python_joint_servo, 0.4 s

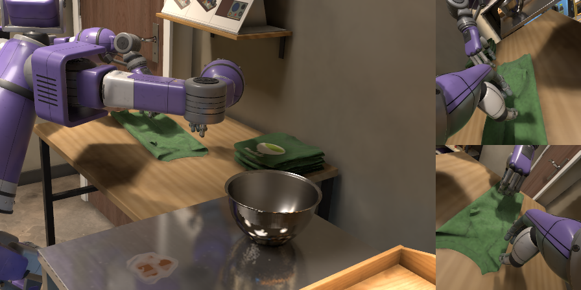R joints 125 79 -93 110 112 -57 -38, 471 -267 68, 0 0 -100, 45 89 0, 30, tips 15 24 124, 21 69 126, 4 70 125, -12 70 121. L joints 115 25 -78 98 99 -65 -26, 472 -63 79, 0 0 -100, 9 100 0, 30, tips 15 -25 125, 21 -69 126, 4 -70 125, -12 -70 122. Torso joints 307. Base. Camera -787 -1171 628, 78 51 -36, 57 -82 5
right.servo_j([2.183, 1.371, -1.622, 1.919, 1.949, -1.001, -0.671])
right.gripper.move(0.030)
right.move_thumb(0.015, 0.024, 0.124)
right.move_index(0.021, 0.069, 0.126)
right.move_middle(0.004, 0.070, 0.125)
right.move_ring(-0.012, 0.070, 0.121)
left.servo_j([2.013, 0.442, -1.365, 1.711, 1.723, -1.140, -0.456])
left.gripper.move(0.030)
left.move_thumb(0.015, -0.025, 0.125)
left.move_index(0.021, -0.069, 0.126)
left.move_middle(0.004, -0.070, 0.125)
left.move_ring(-0.012, -0.070, 0.122)
torso.move(0.307)
base.move(0.000, 0.000, 0.000)

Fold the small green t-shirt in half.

right.move_thumb(0.015, 0.024, 0.125)
right.move_middle(0.004, 0.069, 0.126)
right.move_ring(-0.012, 0.070, 0.122)
left.servo_j([1.974, 0.262, -1.383, 1.630, 1.734, -1.170, -0.590])
left.gripper.move(0.029)
left.move_thumb(0.015, -0.025, 0.124)
left.move_index(0.021, -0.069, 0.125)
